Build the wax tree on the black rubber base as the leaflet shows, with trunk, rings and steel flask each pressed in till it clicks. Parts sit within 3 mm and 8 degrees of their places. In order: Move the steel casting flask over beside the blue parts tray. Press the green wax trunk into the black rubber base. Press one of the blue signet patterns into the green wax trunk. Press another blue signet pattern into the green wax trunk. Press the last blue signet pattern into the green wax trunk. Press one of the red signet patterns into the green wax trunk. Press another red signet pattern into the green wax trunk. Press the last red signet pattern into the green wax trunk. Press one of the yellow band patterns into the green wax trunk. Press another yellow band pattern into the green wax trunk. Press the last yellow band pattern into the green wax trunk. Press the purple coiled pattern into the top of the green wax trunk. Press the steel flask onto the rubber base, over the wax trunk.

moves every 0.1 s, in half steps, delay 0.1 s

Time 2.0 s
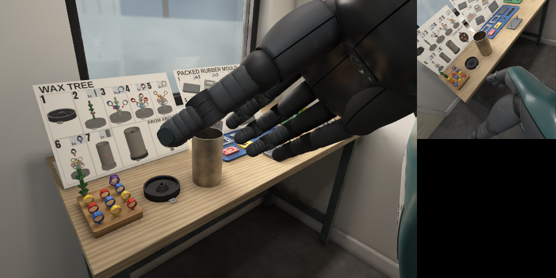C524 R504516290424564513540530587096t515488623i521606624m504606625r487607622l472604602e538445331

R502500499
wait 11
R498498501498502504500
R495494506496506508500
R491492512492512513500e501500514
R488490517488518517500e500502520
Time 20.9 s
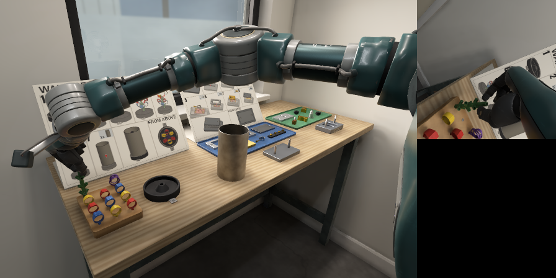C524 R425576372510593535411493544002t515535624i516559625m506543574r490540566l478539560e518510374

Rt500504500i501495500
Rt500502499i500497499
Rt501508497i501493497m500500498r500500498l501500498
Rt501513495i502488495m500500497r500500497
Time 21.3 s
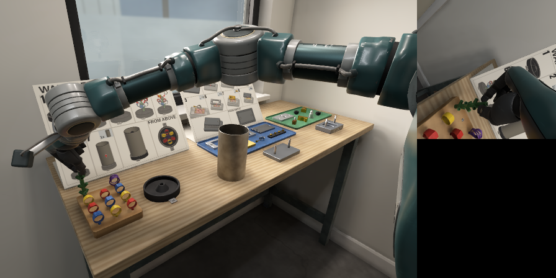C524 R425576372510593535411493544000t515536624i516557626m506543574r490540566l478539560e518510374

Rt502515494i503486494m500500497l501500497
Rm500500497r500500497
Rt501511496i502488496m500500497r500500497l501500497
Rt501506498i500494498m500500497r500500497
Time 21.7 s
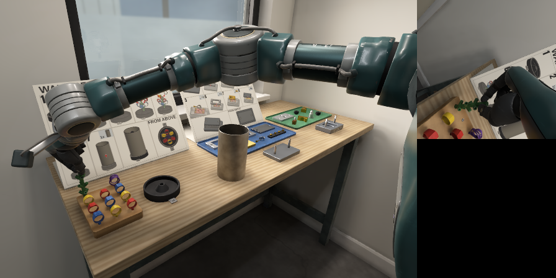C524 R425576372510593535411492544000t515538623i517556625m506544570r490540562l479539557e518510374

Rt501506499m500500497r500500497l500500498
R502486499m500500497r500500497l500500498
R502466499m500500497r500501498
R515448504
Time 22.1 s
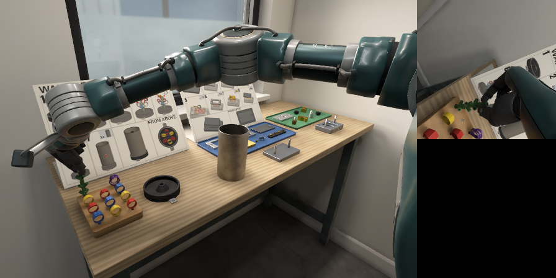C524 R425574372510593535411492544000t515537624i516556625m506544567r491540559l479539554e518508375

R541444512500502500500m500501498r499501499l500501499e528456534
R564448519500504500500
R581456525500506500500t501508497m500501498r499501499l500501499
R589468529500506500500t501510497i501492497l500501499
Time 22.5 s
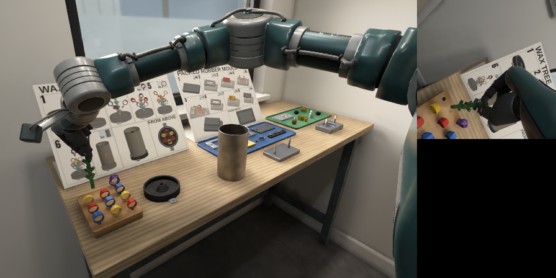C524 R434563375510593536411492546000t515537624i516556625m506545564r490541558l479540552e527499384

R593478531500506500500t501511496i501490496r500501499
R593490531t501512496i502488496r500501499l500501499e568478554
R593502528499504498500t502514495i503486495r500501499
R592512529499506498500t502515494i503485494r500501499
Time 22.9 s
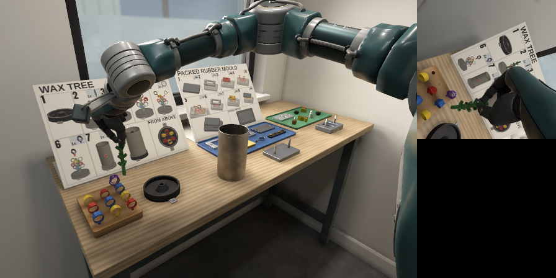C524 R453559382510593535413491548000t515538624i516556625m506545563r490542557l478541551e541495396

R588522527500506497500r500501499
R568530521t502516494i501484493
R541540512
R517536502500502500500
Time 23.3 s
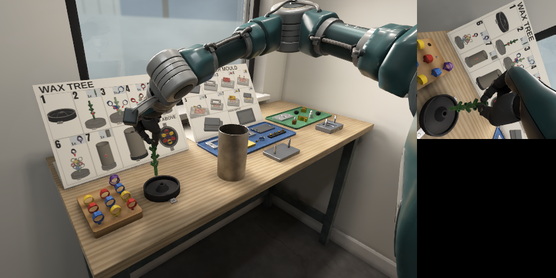C524 R469564387512593535414492551000t515538624i516555625m506545563r490543556l478542551e552498403

hold
hold
hold
hold
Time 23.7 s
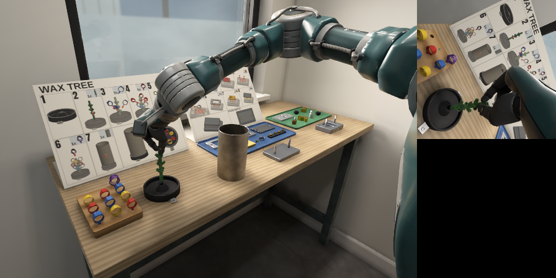C524 R470568387512593535415492552000t515538624i516555625m506545563r490543556l478542551e551499403

R502504496503494500500
R502510496504490499500e504498502
R504514495506490501500
R501512494504492502500
